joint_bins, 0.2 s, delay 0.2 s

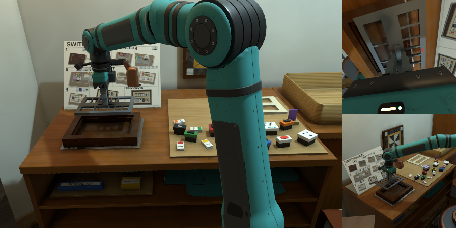R joints -47 10 96 0 74 128, 537 502 887, 0 0 -100, 99 15 0, 13. Camera -379 145 1318, 88 11 -46, 12 -99 -1

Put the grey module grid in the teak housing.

128 128 128 128 128 128 0
